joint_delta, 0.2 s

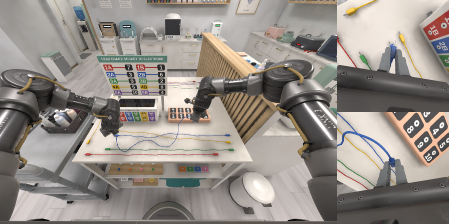R joints 98 18 -119 88 -60 -5 -81, 613 -172 140, 24 -1 -97, 85 -48 22, 12. L joints 96 28 -132 105 -70 -32 35, 553 358 101, 38 40 -84, 72 -69 0, 12. Torso joints 854. Base. Head 0 45. Camera 132 0 692, 71 0 -71, 0 -100 0

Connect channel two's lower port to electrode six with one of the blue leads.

R484516528493555467525488 L483515532497527466389488 B500500500 E501500
